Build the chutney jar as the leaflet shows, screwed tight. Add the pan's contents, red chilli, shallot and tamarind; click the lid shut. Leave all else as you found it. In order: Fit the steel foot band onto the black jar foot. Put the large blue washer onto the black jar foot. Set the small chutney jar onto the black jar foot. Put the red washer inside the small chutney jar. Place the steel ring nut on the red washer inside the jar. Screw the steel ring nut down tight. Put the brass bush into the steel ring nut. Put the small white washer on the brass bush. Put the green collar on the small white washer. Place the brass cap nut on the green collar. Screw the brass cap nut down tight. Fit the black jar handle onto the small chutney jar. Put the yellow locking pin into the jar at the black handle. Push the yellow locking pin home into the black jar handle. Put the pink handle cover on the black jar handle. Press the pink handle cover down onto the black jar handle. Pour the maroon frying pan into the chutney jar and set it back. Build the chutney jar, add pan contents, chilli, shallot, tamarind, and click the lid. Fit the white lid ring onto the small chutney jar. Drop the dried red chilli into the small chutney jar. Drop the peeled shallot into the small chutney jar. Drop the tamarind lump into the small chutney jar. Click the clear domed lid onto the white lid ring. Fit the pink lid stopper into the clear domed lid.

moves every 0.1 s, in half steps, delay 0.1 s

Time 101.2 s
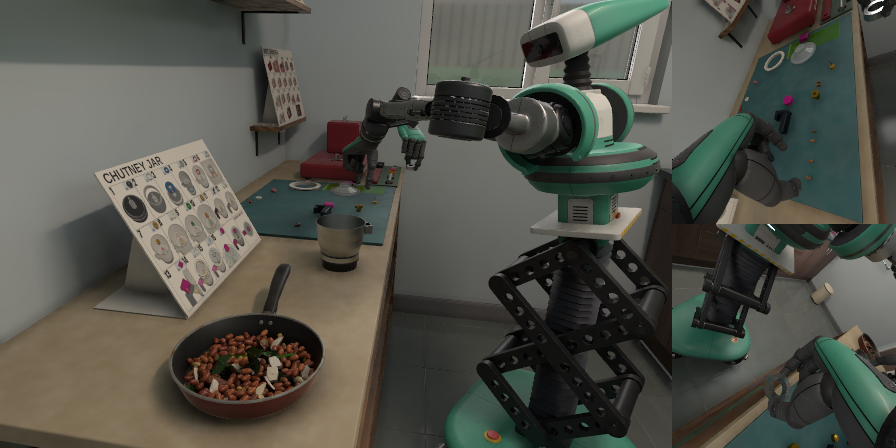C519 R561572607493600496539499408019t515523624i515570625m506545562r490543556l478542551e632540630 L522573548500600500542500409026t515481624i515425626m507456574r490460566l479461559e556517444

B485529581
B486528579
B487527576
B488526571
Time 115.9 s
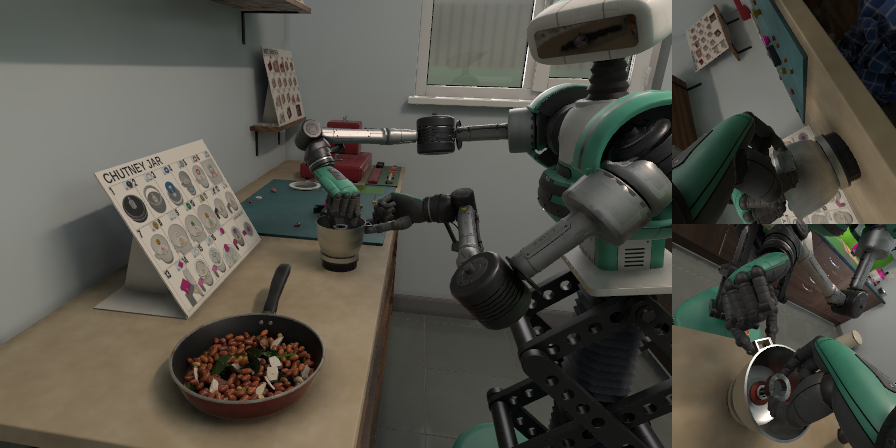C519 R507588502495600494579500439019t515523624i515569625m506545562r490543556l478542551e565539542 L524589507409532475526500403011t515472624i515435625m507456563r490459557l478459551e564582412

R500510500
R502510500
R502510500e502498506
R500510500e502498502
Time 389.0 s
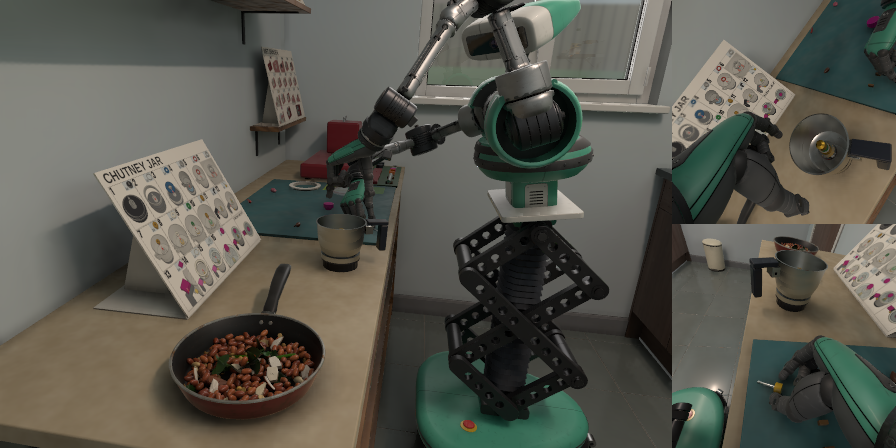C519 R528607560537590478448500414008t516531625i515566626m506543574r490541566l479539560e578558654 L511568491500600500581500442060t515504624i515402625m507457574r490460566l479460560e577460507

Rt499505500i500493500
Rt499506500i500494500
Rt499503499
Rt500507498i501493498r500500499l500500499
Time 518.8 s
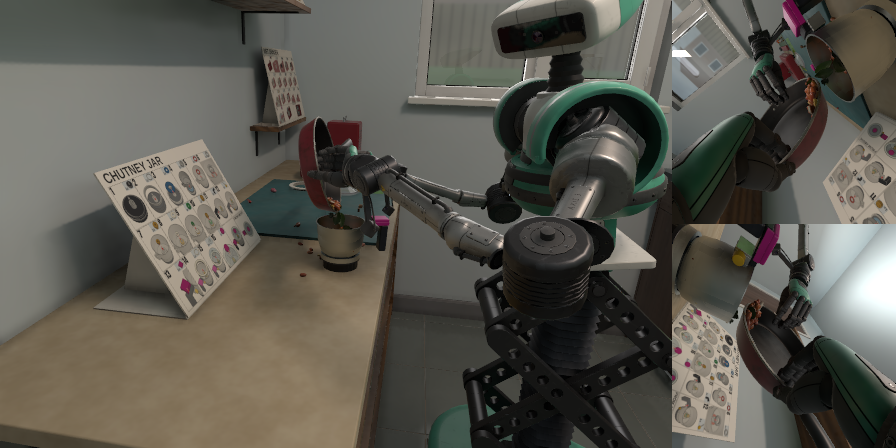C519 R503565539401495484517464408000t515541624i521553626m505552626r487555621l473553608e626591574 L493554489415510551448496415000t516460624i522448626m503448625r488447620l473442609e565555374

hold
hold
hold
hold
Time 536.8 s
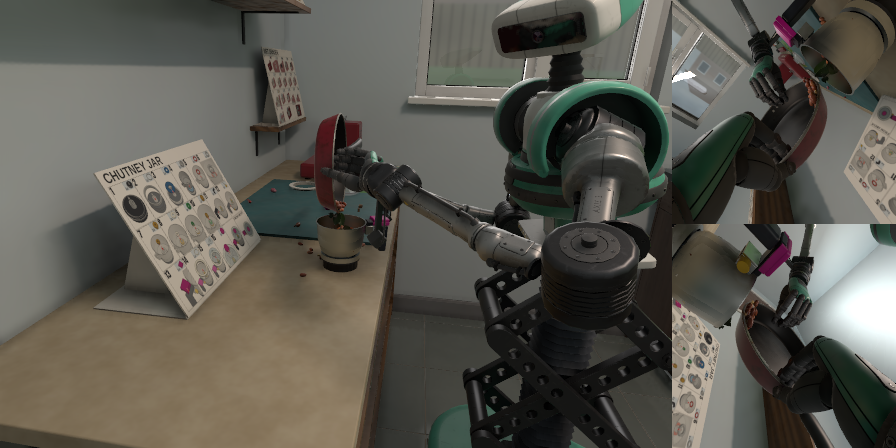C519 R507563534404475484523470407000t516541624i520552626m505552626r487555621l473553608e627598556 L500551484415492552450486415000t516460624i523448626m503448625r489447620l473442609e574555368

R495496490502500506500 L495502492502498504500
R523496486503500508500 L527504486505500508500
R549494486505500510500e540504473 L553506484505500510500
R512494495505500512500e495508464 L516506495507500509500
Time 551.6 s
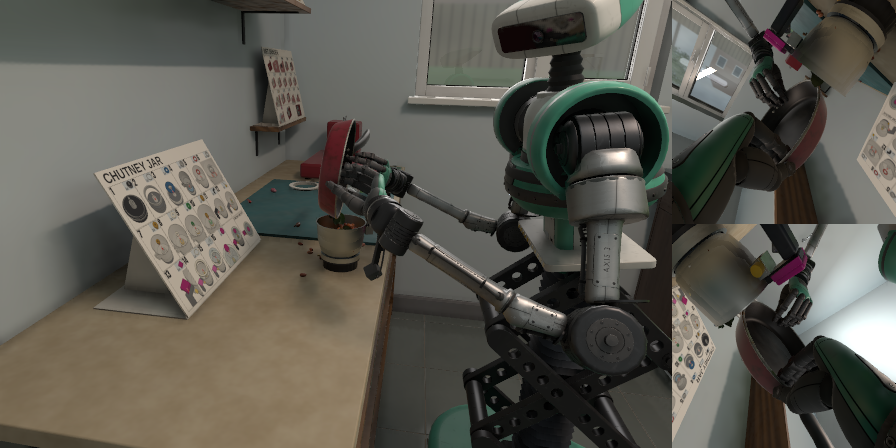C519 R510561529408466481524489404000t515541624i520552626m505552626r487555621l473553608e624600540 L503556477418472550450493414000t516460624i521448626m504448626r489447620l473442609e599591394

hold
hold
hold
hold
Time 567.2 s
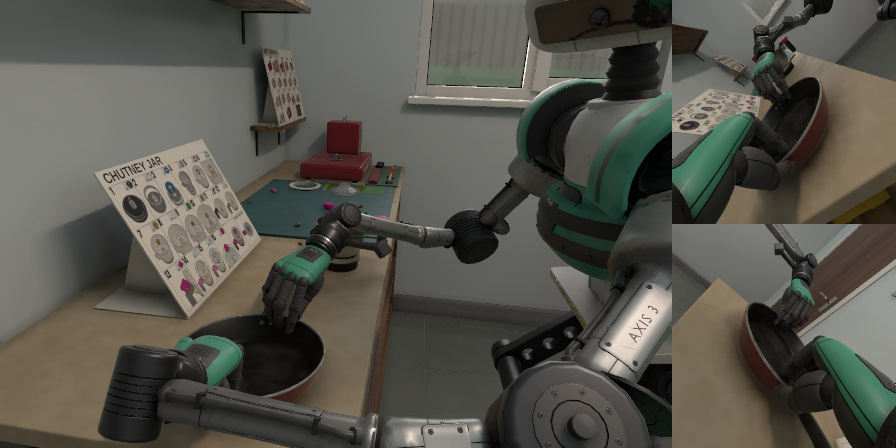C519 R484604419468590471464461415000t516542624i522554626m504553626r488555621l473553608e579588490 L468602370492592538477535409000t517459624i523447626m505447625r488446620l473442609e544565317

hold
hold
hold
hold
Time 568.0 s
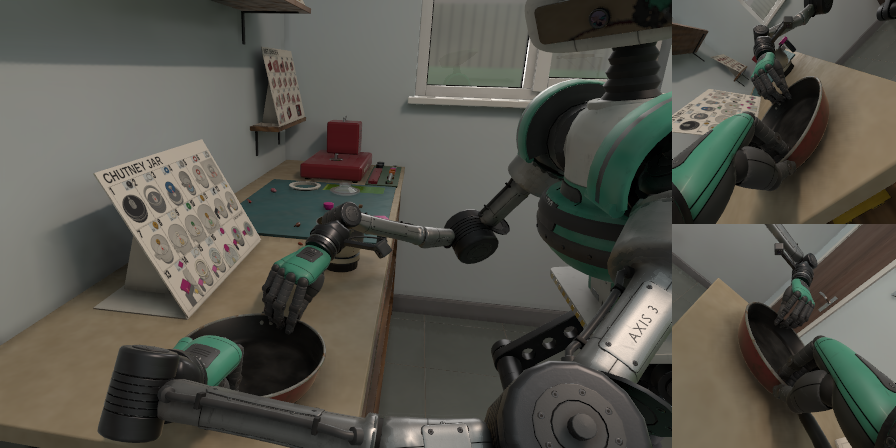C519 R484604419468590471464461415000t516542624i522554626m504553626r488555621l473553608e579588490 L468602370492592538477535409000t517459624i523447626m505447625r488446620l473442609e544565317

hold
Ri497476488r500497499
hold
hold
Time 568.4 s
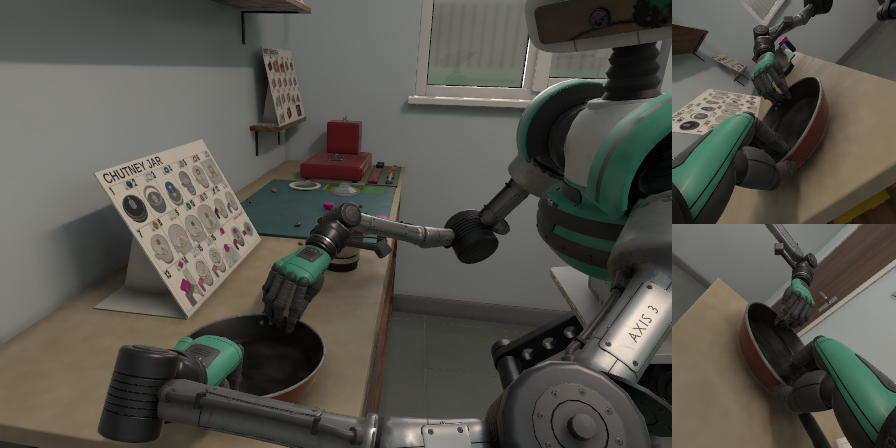C519 R484604419468590471464461415000t516542624i521553626m504553626r488555621l473553608e579588490 L468602370492592538477535409000t517459624i523447626m505447625r488446620l473442609e544565317

hold
hold
hold
hold
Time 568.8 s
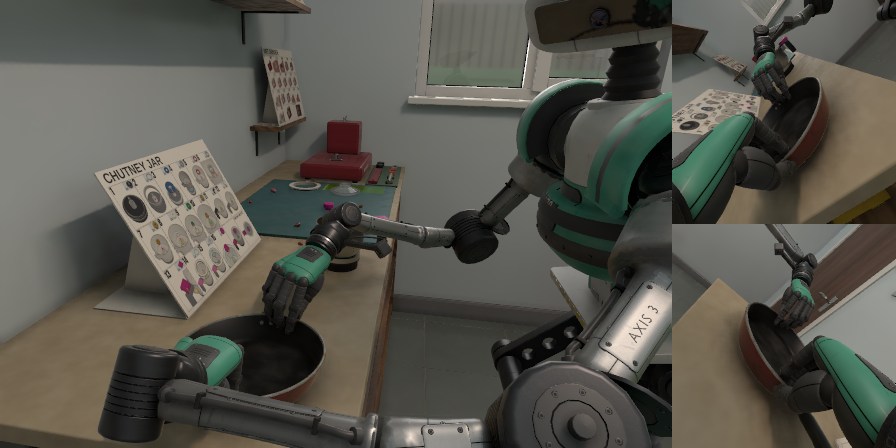C519 R484604419468590471464461415000t516542624i521553626m504553626r488555621l473553608e579588490 L468602370492592538477535409000t517459624i523447626m505447625r488446620l473442609e544565317

hold
Li496521490m500513493r500501500
hold
Li496522490m499514492
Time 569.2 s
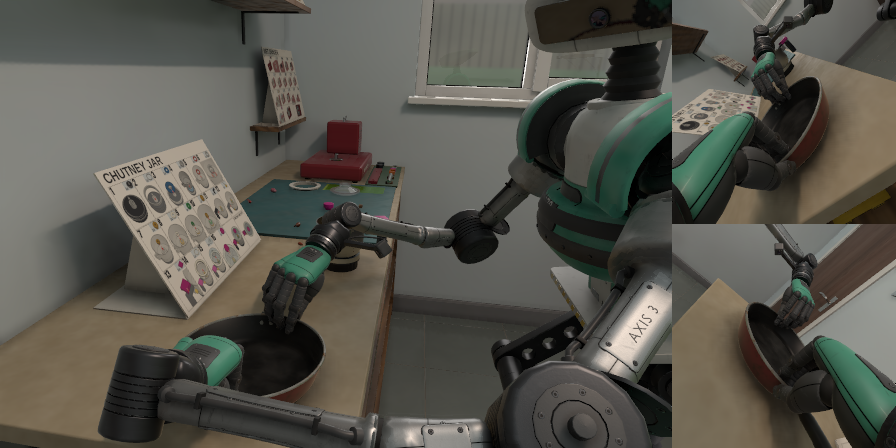C519 R485604419468590471464461415000t516542624i521554626m504553626r488555621l473553608e579588490 L468602370492592538477535409000t517459624i522447626m508448625r488445620l473442609e544565317

Li497522490m497516490r501502499
Lm498514492
Lm502508496
Li496521490m501509496r500501500
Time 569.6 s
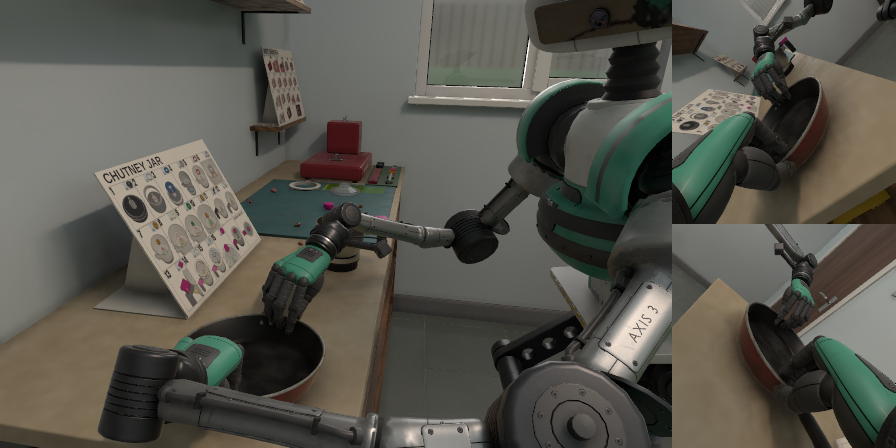C519 R484604419468590471464461415000t516542624i521553626m504553626r488555621l473553608e579588490 L468602370492592538477535409000t516459624i523447626m504448625r489446620l473442609e544565317

Lm500511494
hold
Lm501510495
hold
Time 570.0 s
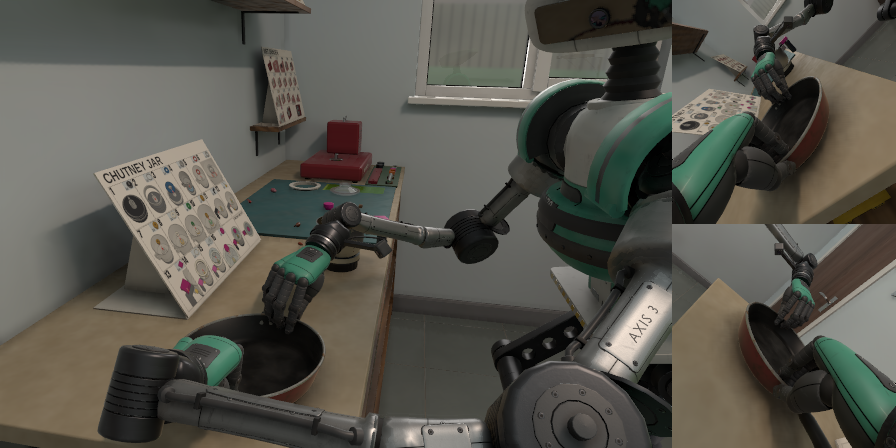C519 R484604419468590471464461415000t516542624i521554626m504553626r488555621l473553608e579588490 L468602370492592538477535409000t516459624i523447626m503447625r489445620l473442609e544565317

hold
hold
hold
hold
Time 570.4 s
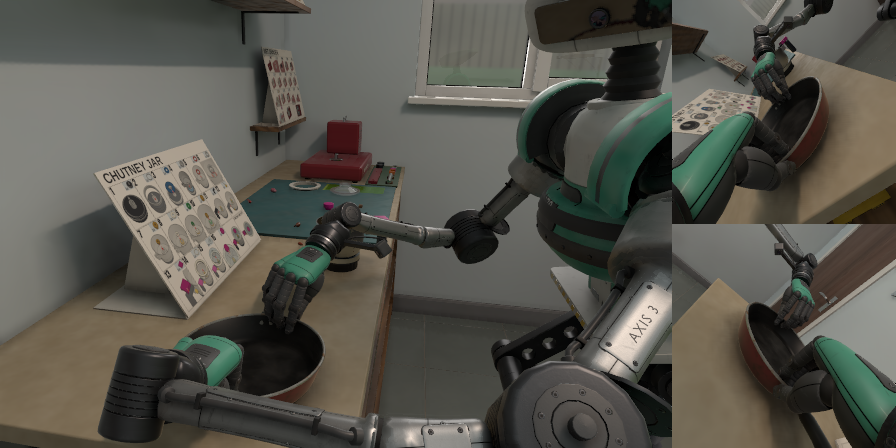C519 R484604419468590471464461415000t516542624i521554626m504553626r488555621l473553608e579588490 L468602370492592538477535409000t516459624i523447626m503447625r489445620l473442609e544565317

hold
hold
hold
hold
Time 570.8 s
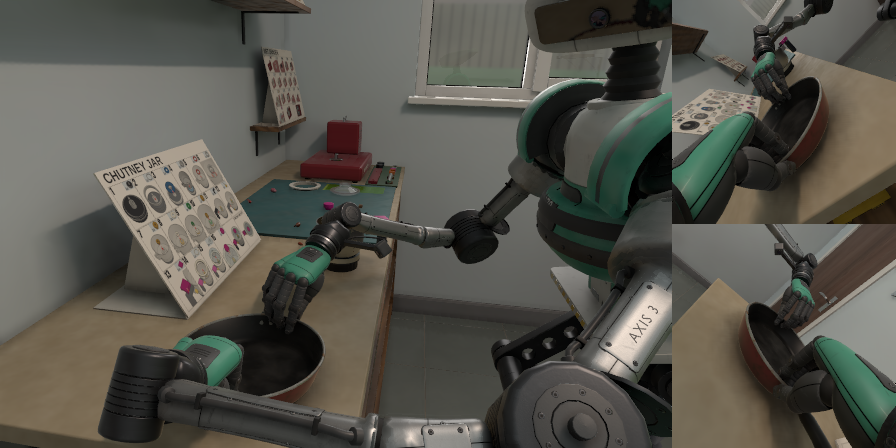C519 R484604419468590471464461415000t516542624i521554626m504553626r488555621l473553608e579588490 L468602370492592538477535409000t516459624i523447626m503447625r489445620l473442609e544565317

hold
Rt501537479i498475488m501489494r500497499
hold
hold
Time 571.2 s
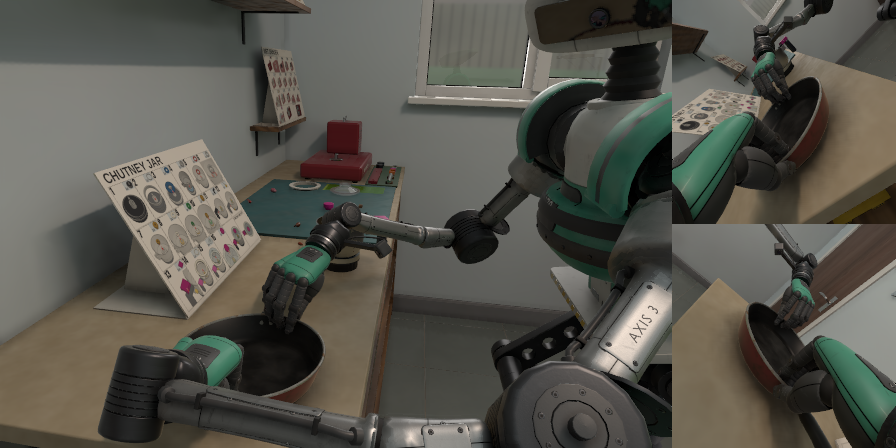C519 R484604419468590471464461415000t515542624i521553626m504553626r488555621l473553608e579588490 L468602370492592538477535409000t516459624i523447626m503447625r489445620l473442609e544565317

hold
hold
hold
hold
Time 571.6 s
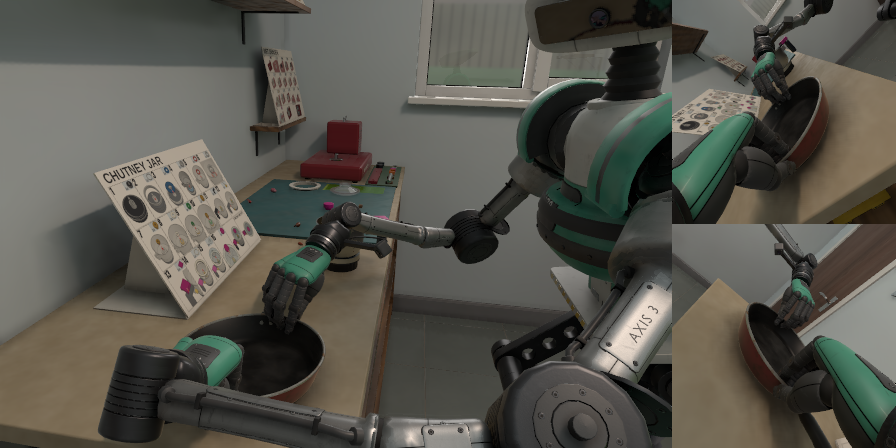C519 R485604419468590471464461415000t515541624i520553626m504552625r487555621l473553608e579588490 L468602370492592538477535409000t516459624i523447626m503447625r489445620l473442609e544565317

hold
hold
hold
hold
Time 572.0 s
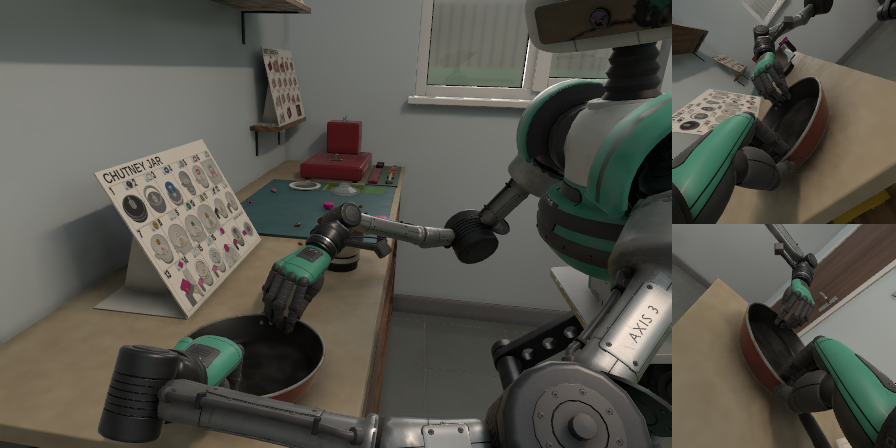C519 R484604419468590471464461415000t515541624i520553626m504552625r487555621l473553608e579588490 L468602370492592538477535409000t516459624i523447626m503447625r489445620l473442609e544565317

hold
hold
hold
hold
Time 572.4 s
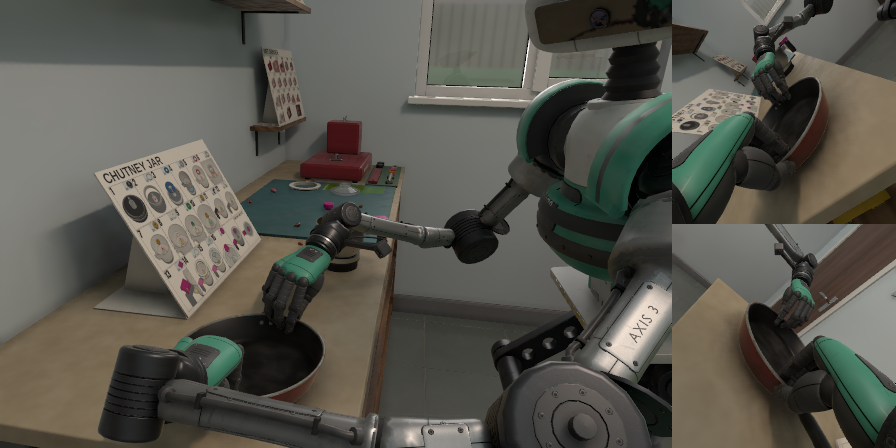C519 R484604419468590471464461415000t515541624i520553626m504552625r487555621l473553608e579588490 L468602370492592538477535409000t516459624i523447626m503447625r489445620l473442609e544565317

hold
hold
hold
hold
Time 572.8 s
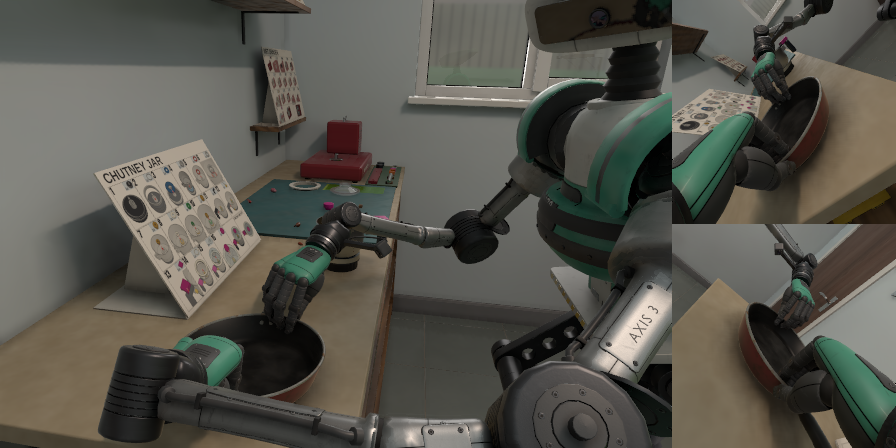C519 R484604419468590471464461415000t515541624i520553626m504552625r487555621l473553608e579588490 L468602370492592538477535409000t516459624i523447626m503447625r489445620l473442609e544565317

hold
hold
hold
hold
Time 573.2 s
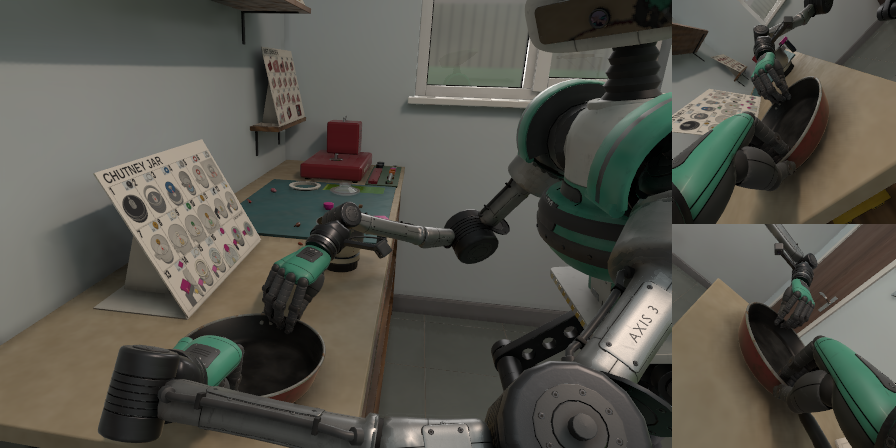C519 R484604419468590471464461415000t515541624i520553626m504552625r487555621l473553608e579588490 L468602370492592538477535409000t516459624i523447626m503447625r489445620l473442609e544565317

hold
hold
hold
hold
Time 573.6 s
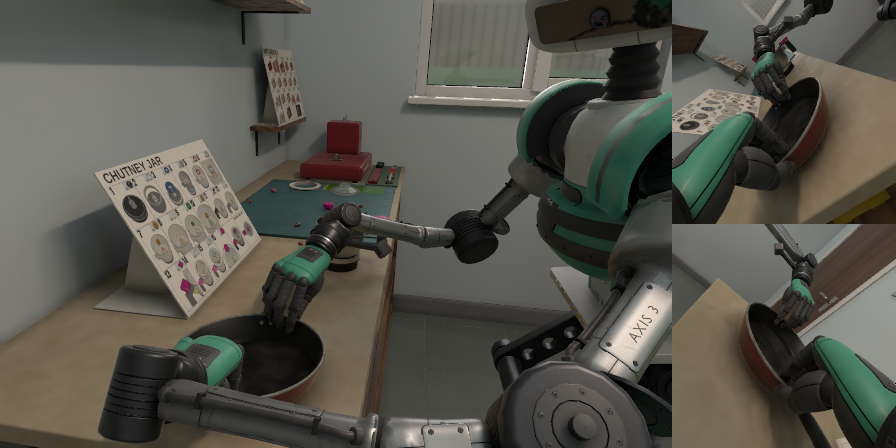C519 R484604419468590471464461415000t515541624i520553626m504552625r487555621l473553608e579588490 L468602370492592538477535409000t516459624i523447626m503447625r489445620l473442609e544565317

hold
hold
R500500500t500529486i499481492m501491496r500498499 L500500500500500500500t502474488i497517493m501507497
Rt500510497i500493498m500497499r500499500 Lt501491497i499506498m500502499
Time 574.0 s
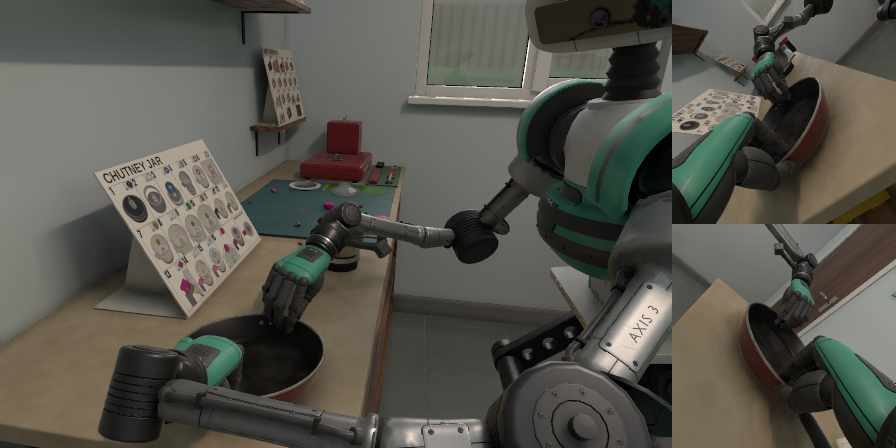C519 R484604419468590471464461415000t515541624i520553626m504552626r487555621l473553608e579588490 L468602370492592538477535409000t516459624i523447626m503447625r489445620l473442609e544565317

Rt500499500i500501500m500501500r500501500 Lt500501500i500499500m500499500r500499500
Ri500502500r500502500l500502500 Lt500501500r500498500l500498500
Rt500499499i500504500m500502499r500502500l500503500 Lt500501500i500498500m500498500r500497500l500497500
Rt500499499i500502499m500502499r500503500l500503500 Lt500501500i500498500m500498500r500497500l500496500
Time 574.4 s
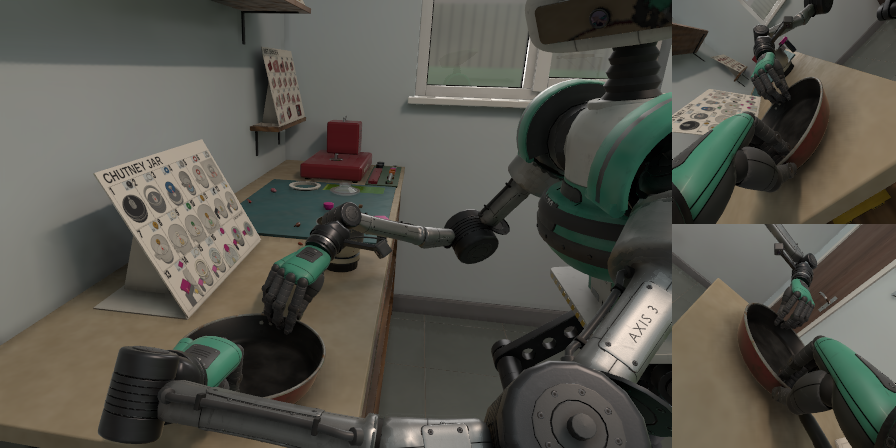C519 R484604419468590471464461415001t515539625i521555627m504554626r487557621l473554608e579588490 L468602370492592538477536409001t517462625i523445627m503446626r489444620l473441609e544565317

Rt500495499i500505499m500506499r500506500l499506500 Lt499505500i500493500m500494500r500495500l500494500
Rt500490500i500509499m500510500r500509500l499511501 Lt499512499i499485500m500489500r500489501l500490501
Rt500489501i500510500m500510501r500510500l499512501 Lt499512500i499490499m500492500r499492501l499491501
Rt500493501i500506500r500506500l500508501 Lt499506500m501494500r499493501l499495500
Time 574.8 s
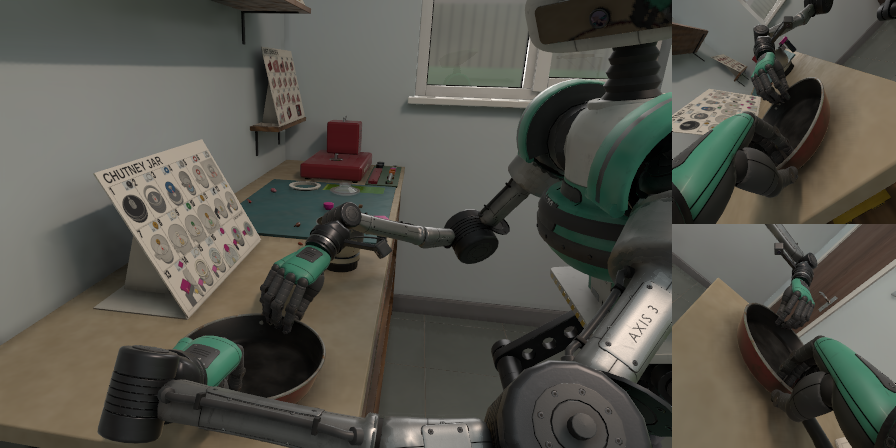C519 R484604419468590471464461415015t515532624i521562625m504562625r487564621l472563609e579588490 L468602370492592538477535409018t516470624i522435627m503438626r489436621l473432609e544565317

Rm500503500r500501500 Li499500499r499498501l499500500
Lr500500501
Lt500499500r500501500l500501500
hold
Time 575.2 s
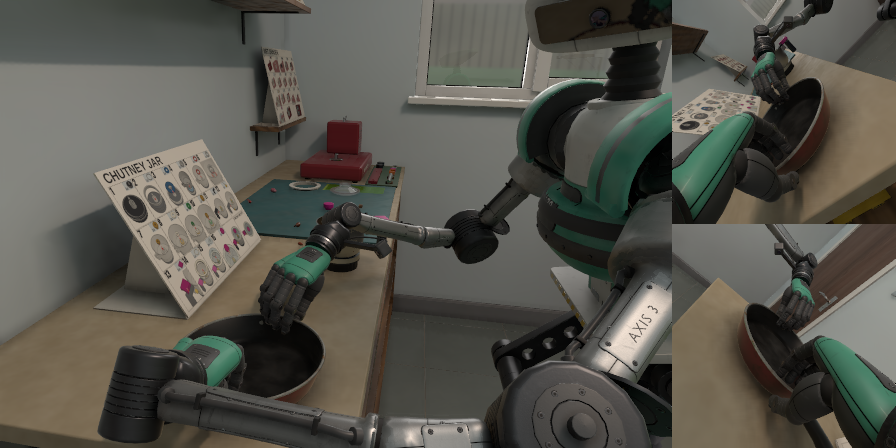C519 R484604419468590471464461415024t515527625i521566625m504567625r487567621l472568609e579588490 L468602370492592538477535409025t515473624i521434625m504434626r488433622l472431609e544565317

hold
hold
hold
hold
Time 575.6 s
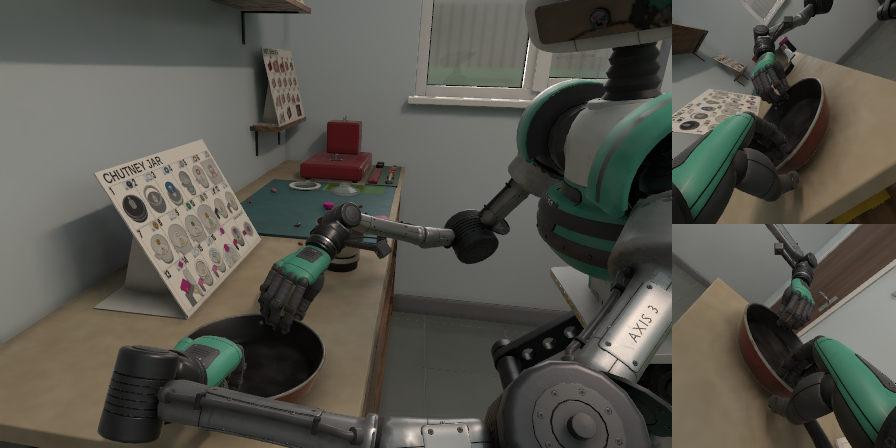C519 R484604419468590471464461415024t515527625i521566625m504567625r487567621l472568609e579588490 L468602370492592538477535409024t515473624i521434625m504434626r488433621l472431609e544565317

hold
hold
hold
hold
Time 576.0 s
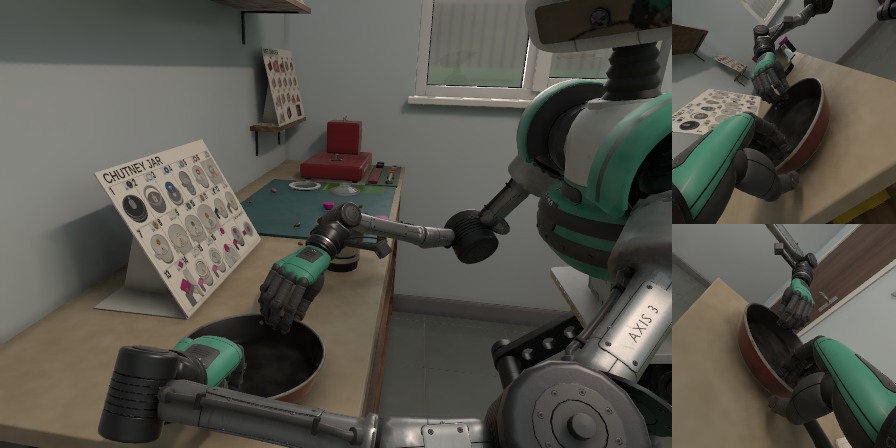C519 R484604419468590471464461415024t515527625i521566625m504567625r487567621l472568609e579588490 L468602370492592538477535409024t515473624i521434625m504434626r488433621l472431609e544565317

R502496502 L502496498
R507480507 L503480492
R513464513 L505464486
R513452517502500498500 L507454483500498500500
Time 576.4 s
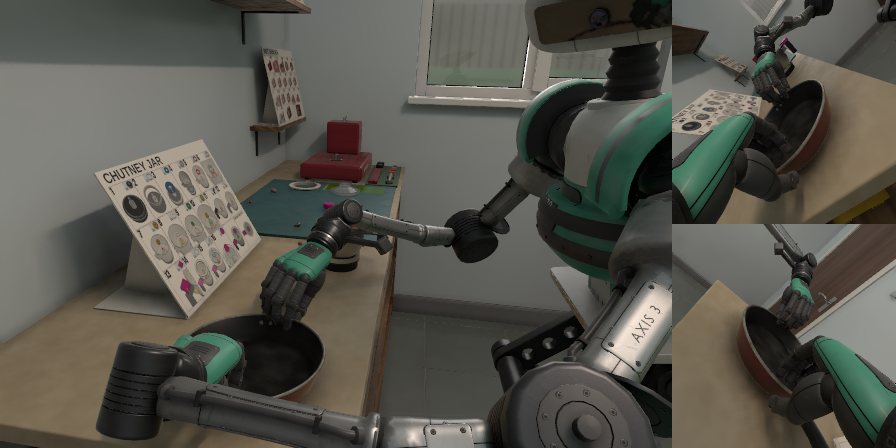C519 R485601420468590471464461415024t515527625i521566625m504567625r487567621l472568609e579587491 L469600369492592538477535409024t515473624i521434625m504434626r488433621l472431609e544565317

R510444521504500498500 L511454483498494498500
R493428537509502493500 L515458487495476492500
R479422558515504487500 L521464492491458489500
R464434581519506482500 L528468494487450487500
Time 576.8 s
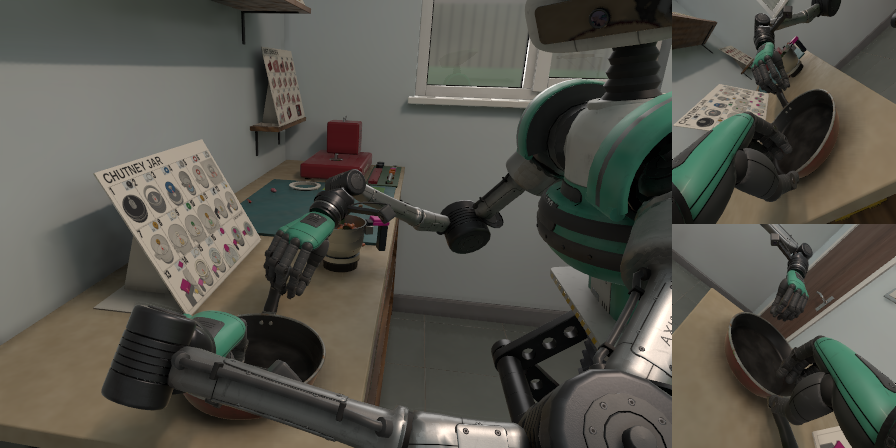C519 R485588427471593476462466414024t515527625i521566625m504567625r487567621l472568609e576584495 L471591366491593534489533406024t515473624i521434625m504434626r488433621l472431609e548562311

R456456598519506482500 L530468496487448487500
R453478608521506482500 L528466498489446487500e549450442
R451492610521506484500 L528464500489446487500
R452496606519506484500 L528464498489446487500
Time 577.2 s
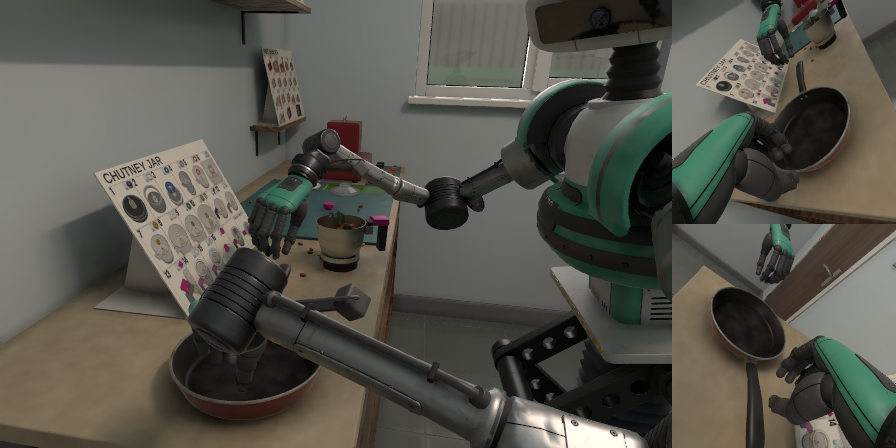C519 R477581448483598491455484412024t515527625i521566625m504567625r487567621l472568609e565572500 L477584365489597520529523407024t515473624i521434625m504434626r488433621l472431609e559555298

R458496596517506487500 L528466496489446485500
R466496575515506489500 L526466496489448485500
R476500550511504493500 L524468498489450487500
R488500525 L522474496489458489500
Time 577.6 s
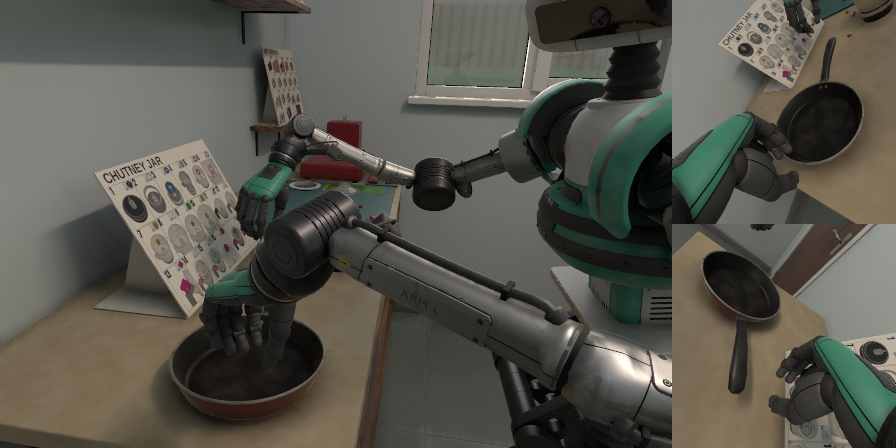C519 R469580467493600502450499413024t515527625i521566625m504567625r487567621l472568609e558561502 L483577364494600508563510423024t515473624i521434625m504434626r488433621l472431609e566543290

R499500508502500500500 L516480497491466491500
L512484499495476492500
L508488499496482494500
L506494500
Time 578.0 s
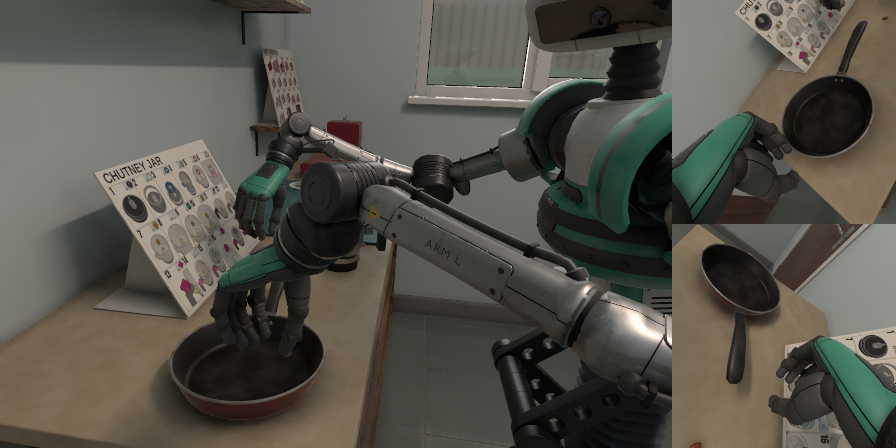C519 R468581469493600504450500413024t515527625i521566625m504567625r487567621l472568609e557560502 L487573363500600501580501439024t515473624i521434625m504434626r488433621l472431609e566540290

hold
L500498500500500500500
R500498500
L500500500
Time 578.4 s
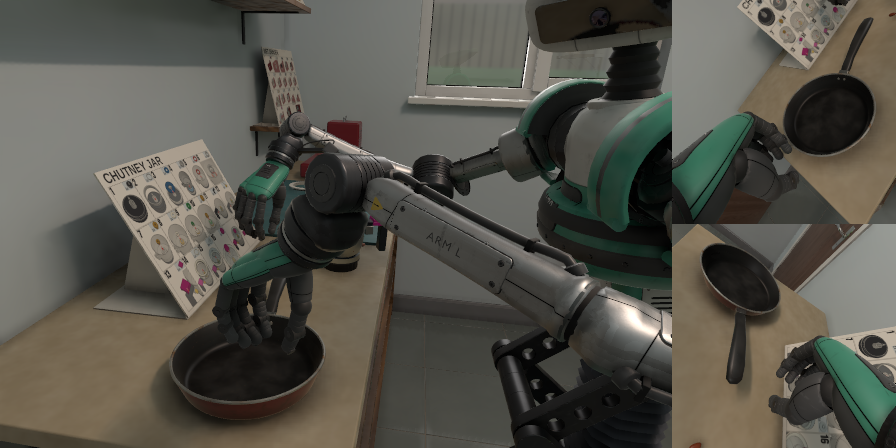C519 R468581469493600504450500413024t515527625i521566625m504567625r487567621l472568609e557560502 L487573363500600500581500442024t515473624i521434625m504434626r488433621l472431609e565540290

hold
B500494500
B500483500
B500471500
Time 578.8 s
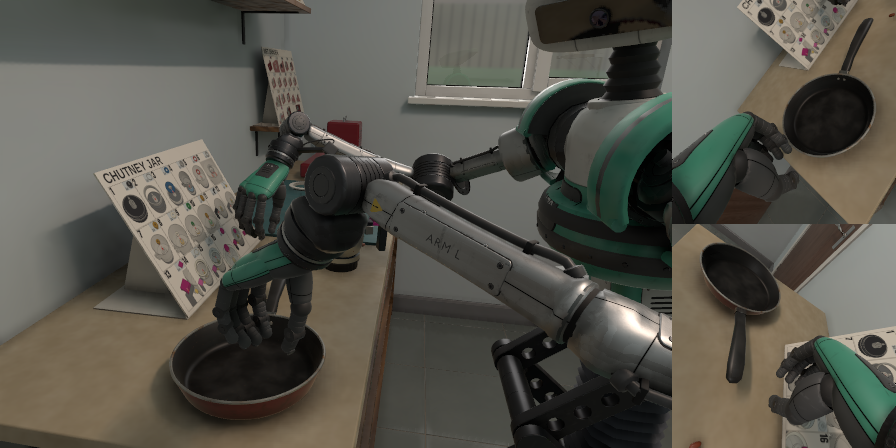C519 R468580470493600505450501413024t515527625i521566625m504567625r487567621l472568609e557559503 L487573364500600501581500442024t515473624i521434625m504434626r488433621l472431609e565540291

B500461500
B500452500
B500445501
B500441501
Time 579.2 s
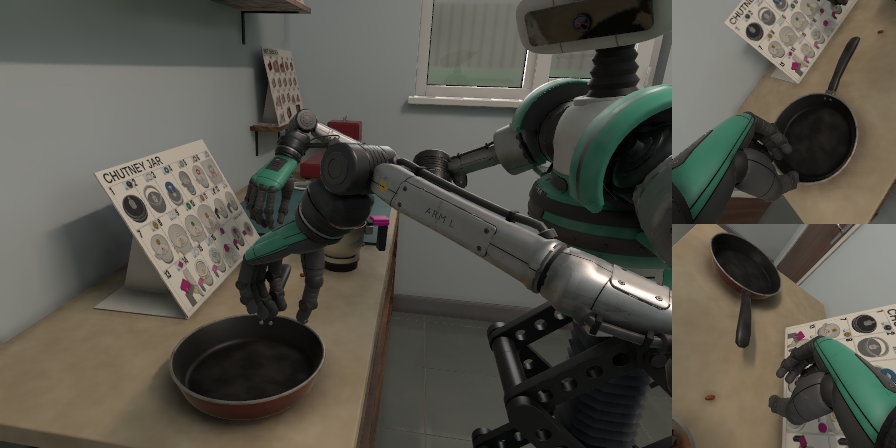C519 R471580488493600504450500413024t515527625i521566625m504567625r487567621l472568609e560559519 L490573382500600500581500442024t515473624i521434625m504434626r488433621l472431609e568540306

B500438501
B500438500
B500441500
B500447500
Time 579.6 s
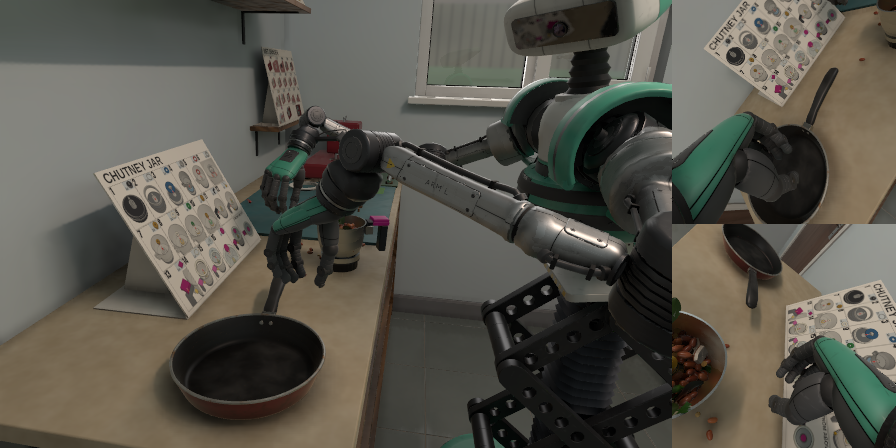C519 R475581514493600504451500413024t515527625i521566625m504567625r487567621l472568609e564559544 L495573408500600500581500442024t515473624i521434625m504434626r488433621l472431609e573540331

B500455501
B500465500
B500476500
B500488500
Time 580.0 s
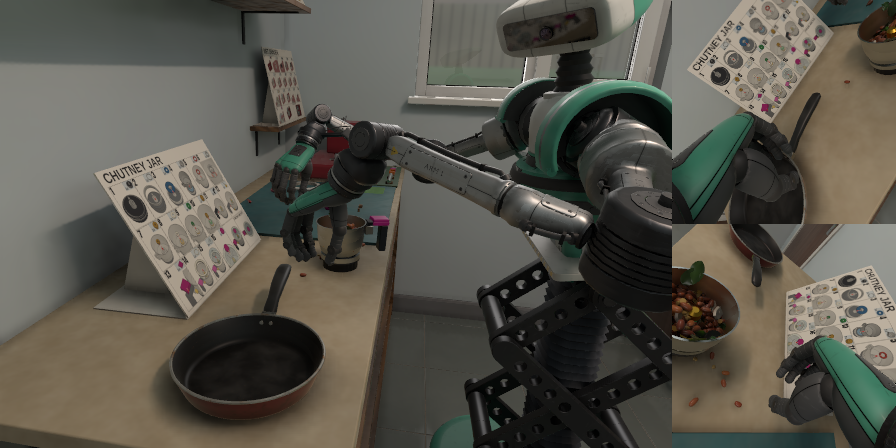C519 R478581532493600504451500413024t515527625i521566625m504567625r487567621l472568609e567559563 L498573425500600500581500442024t515473624i521434625m504434626r488433621l472431609e576540351

hold
hold
hold
hold
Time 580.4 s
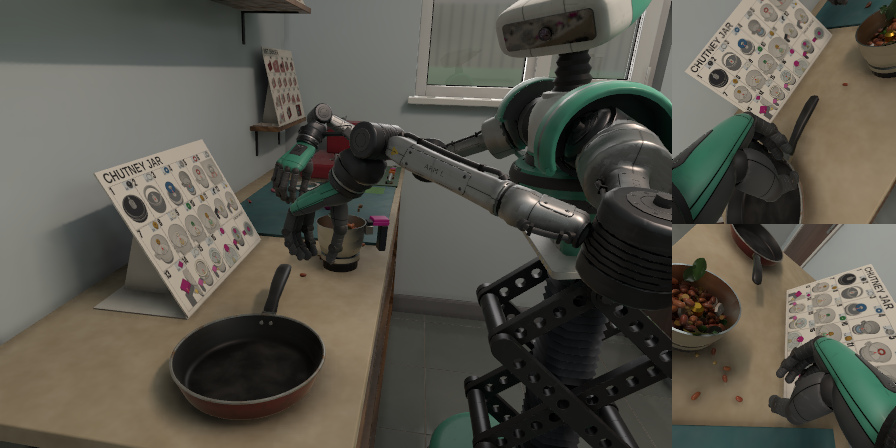C519 R479580532493600504451500413024t515527625i521566625m504567625r487567621l472568609e568560566 L498573426500600500581500442024t515473624i521434625m504434626r488433621l472431609e576540354

hold
hold
hold
hold
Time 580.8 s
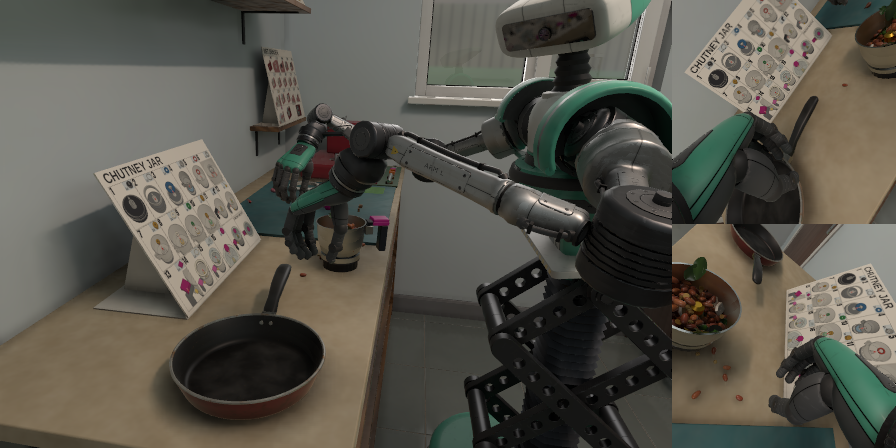C519 R479581533493600504451500413024t515527625i521566625m504567625r487567621l472568609e568559566 L498573427500600500581500442024t515473624i521434625m504434626r488433621l472431609e576540354

hold
Rt499498500i500503501m500498499
Rt499488501i499514502m501488491r501493497l501498499
Rt500474501i497528501m501481475r502480482l504484492
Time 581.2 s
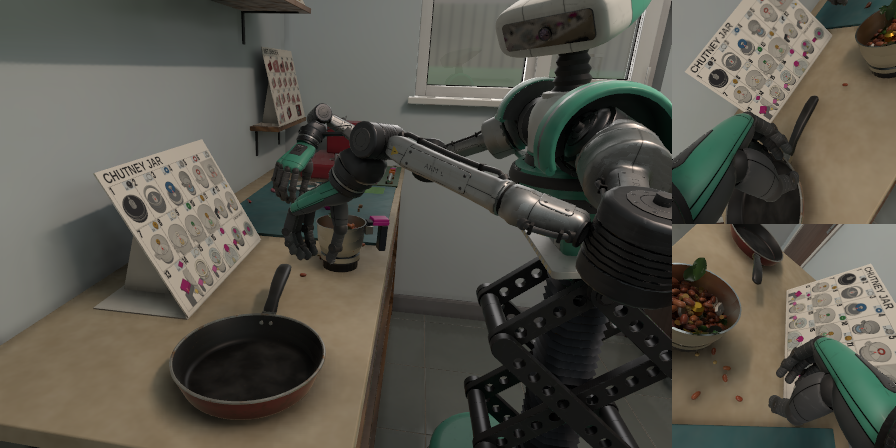C519 R479581533493600504451500413025t515526625i521568626m504565624r487567621l472568609e568559566 L498573426500600500581500442024t515473624i521434625m504434626r488433621l472431609e576540354

Rt500468499i495533498m502479458r502473462l507471474
Rt501472497i496525496m501489462r502481455l506474458
Ri498513497m500499478r501495466l502488464
Rt500493498i499504498m501499493r500501486
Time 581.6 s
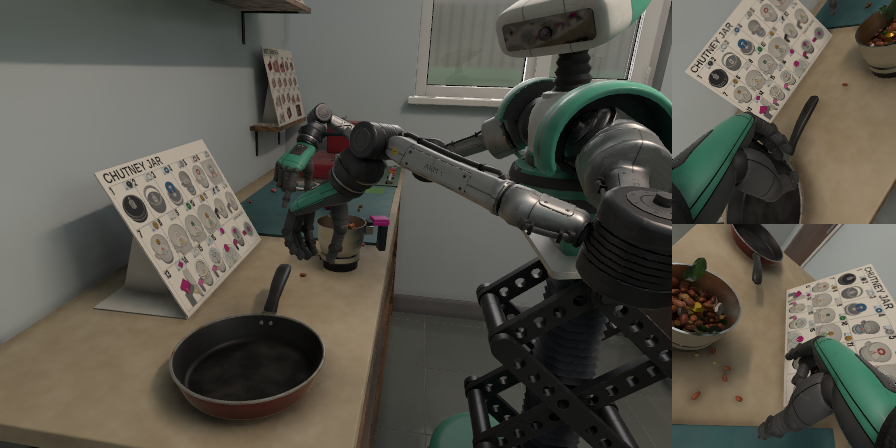C519 R479580532493600504451500413066t515492624i516604624m506543580r490538577l479537575e568559566 L498573426500600500581500442024t515473624i521434625m504434626r488433621l472431609e576540354

Rm500500497r500500496l500502493
Ri499500500r500500498l500501496
Rr500501497
Rt500502501i500498501r500501497l500500498
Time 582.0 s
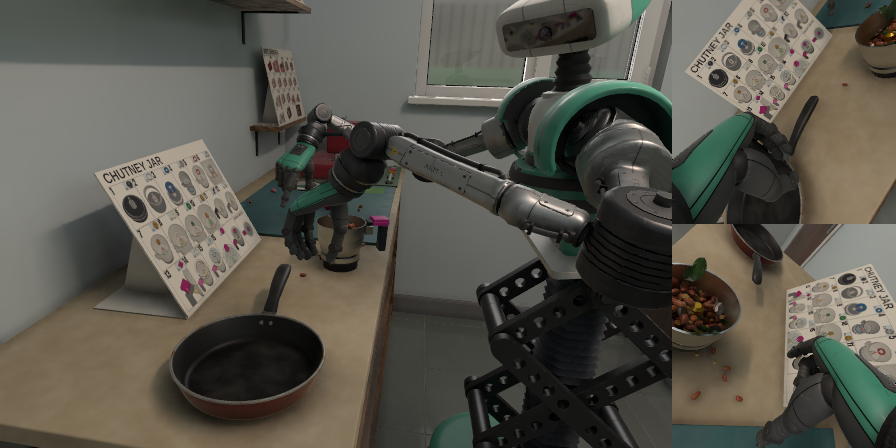C519 R479581532493600504451500413071t515488623i515606623m506543575r490540568l479539561e568559566 L498573426500600500581500442024t515473624i521434625m504434626r488433621l472431609e576540354

R500508500t500511502i500487502
R500524502t500517501
R502544502i500486500
R502562504t500509500i500489500
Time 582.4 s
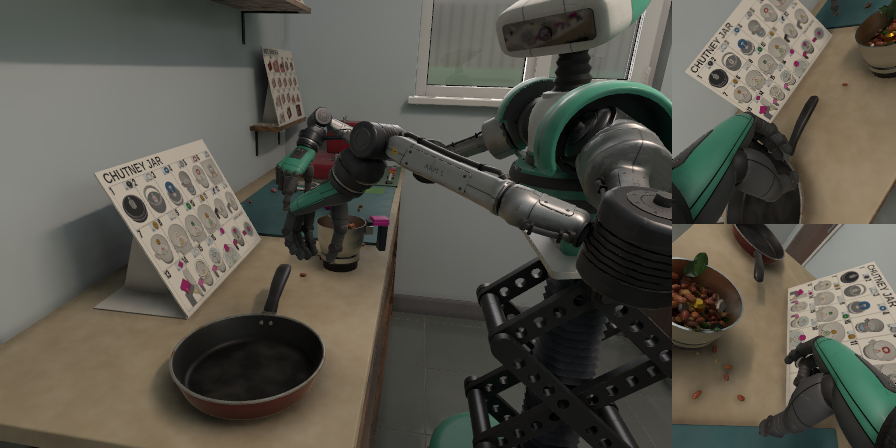C519 R479584533493600504451500413052t515501625i515593626m506544575r490540566l478539560e568560566 L498573426500600500581500442024t515473624i521434625m504434626r488433621l472431609e576540354

R502572504t500510500i500489500
R500572504t500514500i500488500
R500558502i500488500
R500542502500502502500t500510500i500488500
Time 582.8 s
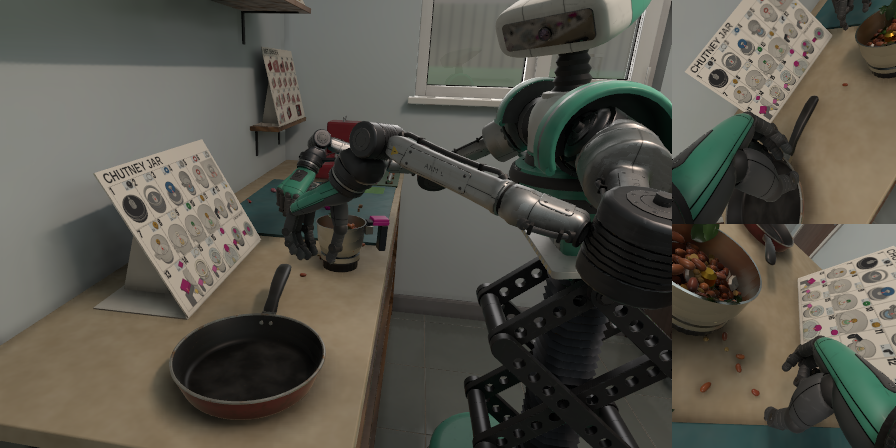C519 R479599533494600504451500413031t515515625i515579625m506543575r490540566l478539560e571565565 L498573426500600500581500442024t515473624i521434625m504434626r488433621l472431609e576540354

R502524500t500508500i500488500
Rt500509500i500495500
Rt500501500i500497500
R500500502t501509498i501489497m500500498r500500499l500500499
